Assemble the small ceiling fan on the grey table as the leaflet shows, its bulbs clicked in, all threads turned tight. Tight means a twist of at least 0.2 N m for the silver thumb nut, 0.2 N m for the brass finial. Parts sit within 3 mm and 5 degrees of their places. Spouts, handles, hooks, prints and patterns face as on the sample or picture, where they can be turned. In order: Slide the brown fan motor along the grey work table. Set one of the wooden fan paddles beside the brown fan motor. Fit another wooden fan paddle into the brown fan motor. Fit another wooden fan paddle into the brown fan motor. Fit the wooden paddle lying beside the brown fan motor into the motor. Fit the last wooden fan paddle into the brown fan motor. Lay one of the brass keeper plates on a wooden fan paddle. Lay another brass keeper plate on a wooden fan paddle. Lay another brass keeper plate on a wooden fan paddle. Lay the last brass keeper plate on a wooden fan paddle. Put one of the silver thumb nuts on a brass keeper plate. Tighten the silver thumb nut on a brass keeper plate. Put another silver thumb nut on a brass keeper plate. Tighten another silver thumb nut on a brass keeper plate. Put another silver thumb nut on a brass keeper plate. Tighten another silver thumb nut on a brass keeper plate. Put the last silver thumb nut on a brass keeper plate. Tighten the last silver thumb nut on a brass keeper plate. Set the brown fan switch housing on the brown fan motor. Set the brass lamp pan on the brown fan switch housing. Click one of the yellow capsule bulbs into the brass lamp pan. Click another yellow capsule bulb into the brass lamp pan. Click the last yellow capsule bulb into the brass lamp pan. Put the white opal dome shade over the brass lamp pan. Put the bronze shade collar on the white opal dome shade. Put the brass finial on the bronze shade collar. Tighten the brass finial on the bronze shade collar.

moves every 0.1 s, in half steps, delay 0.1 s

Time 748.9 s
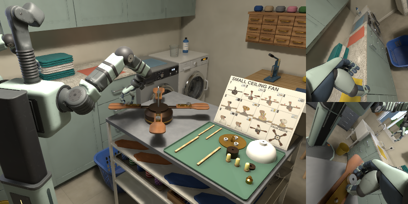C524 R458647574500600500401500487034t513517604i518563605m503564605r490563602e465563522 L314606598500600500489500401048t513491604i517430606m504430605r490429603e262562533

R500498496498402499500t500503500i500496500m500497500
R499498497498440499500t500497500i500501500m500499500
Rt500498500i500501500
hold
Rt500502500i500498500m500498500r500498500
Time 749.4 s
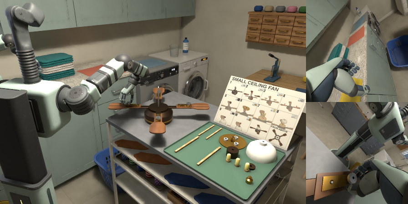C524 R458647574500600500423500436032t513517604i518562605m503562605r490563602e462573531 L314606598500600500489500401048t513491604i517430606m504430605r490429603e262562533

Rt500505500i500495500m500496500r500495500
R499500497500500500500r500495500
Rt500504500i500495500m500496500r500495500
Rt500504500i500495500m500496500r500495500
Rt500499500i500495500m500496500r500495500
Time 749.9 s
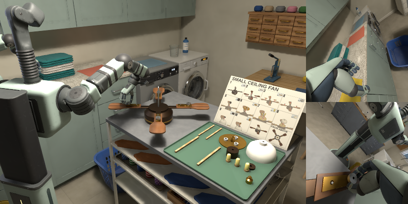C524 R459647574500600500423500436024t513521604i518557605m503557605r490557602e462573531 L314606598500600500489500401048t513491604i517430606m504430605r490429603e262562533

Ri500501500m500496500r500495500
Ri500501500m500496501r500495500
Rm500496500r500495500
Rm500495500r500495500
Rm500494500r500495500
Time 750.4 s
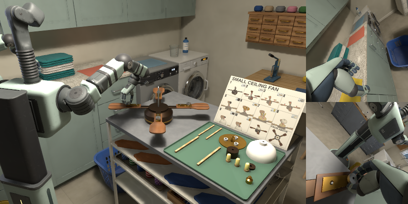C524 R459647574500600500423500436022t513520604i518557606m503552605r490549602e462573531 L314606598500600500489500401048t513491604i517430606m504430605r490429603e262562533

Rt500504499i500496499m500499499r500499500
R502498497500510500500t500506499m500499499
R501500498500548500500t500505499
R499500497502586501500i499497500m500497499r499500500
R498498496502604501500t501505500i499496500r500499500
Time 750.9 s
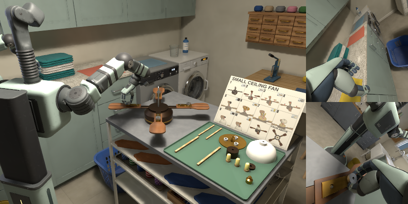C524 R458647574500600500411500455020t512521604i518555605m503551606r490547602e463571529 L314606598500600500489500401048t513491604i517430606m504430605r490429603e262562533

R498498496500608500500t502506499i499496499
R497498498500608500500t503508499
R497500498502610501500t504510498e496440446
R498498496502608501500i500497499
R496498495500608500500t504511498
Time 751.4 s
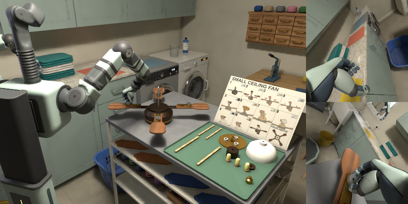C524 R459647574500600500413500550019t511520605i517553605m503550605r490546602e464555517 L314606598500600500489500401048t513491604i517430606m504430605r490429603e262562533

R495498497500608500500
R493498496500608500500t505510498
R492498497502608501500
R490498496502608501500
R490498496502606501500
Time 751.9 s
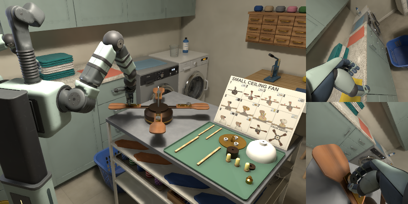C524 R460648573500600500493500600019t511521604i518554605m503551606r490546602e456543509 L315606598500600500489500401048t513491604i517430606m504430605r490429603e262562533

R491498499499602502500e417488538
R491498499499604502500e432502540
R491498499502608501500i500494498m501495498e424512549
R493498500502608501500
R494498501500610500500
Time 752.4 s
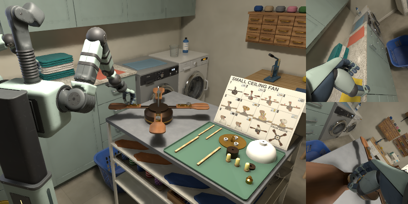C524 R460648572500600500578500563019t512522604i518556605m503552606r490546602e435540517 L315606598500600500489500401048t513491604i517430606m504430605r490429603e262562533

R494498501500608500500
R496498502500602500500
R496498502502566501500
R496498502502528501500
hold
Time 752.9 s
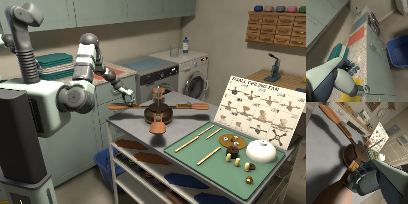C524 R460648572500600500600500491019t512522604i518555605m504551606r490546602e424548529 L314606598500600500489500401048t513491604i517430606m504430605r490429603e262562533

R498498503500500500500
Rt503506499i500496499m500497499
Rt501502500i500499500m500499500
Rt500499500i500501500m500501500
Rr500501500
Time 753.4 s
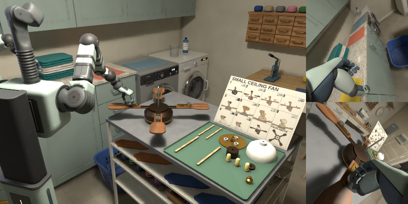C524 R460648572501600500599499490020t512521605i518555605m503551606r490546602e424548529 L314606598500600500489500401048t513491604i517430606m504430605r490429603e262562533

Ri500501500m500501500r500502500
R497500501t501499500i500501500m500501500
Rt501497500i500503500m500503499r500504500
Rt501494500i500507500m500508499r500508500
Rt500496500m500511498r500510500
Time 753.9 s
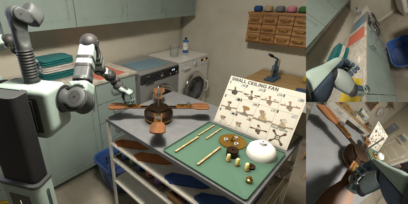C524 R460647573500600500599500490026t512519604i518558605m503555606r490550602e424548529 L314606598500600500490500401048t513491604i517430606m504430605r490429603e262562533

Rt500499500i500503500m500508499r500511500
Rm500503500r500508500
Rm500499501
R502500497500492500500t500498500i500501500m500500501r500504500
R501498498500456500500t500495500i500505500m500504500r500506500
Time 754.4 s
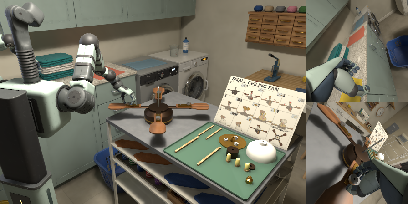C524 R459647573500600500600500490034t512516604i518562605m503563605r490562602e424548529 L314606598500600500490500401048t513491604i517430606m504430605r490429603e262562533

R499498497500418500500
R498498496500398500500
R498498496500392500500
R500500500500394500500
R502500501500396500500e589488450
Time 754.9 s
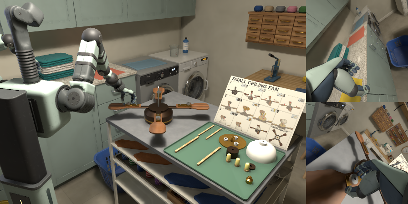C524 R458647573500600499577500564043t512512604i518567605m503568605r490568602e430541520 L314606598500600500489500401048t513491604i517430606m504430605r490429603e262562533

R502500501500398500500e577498456
R500500500501398498500
R498498499501394498500
R499498497500390500500
R501500498500390500500
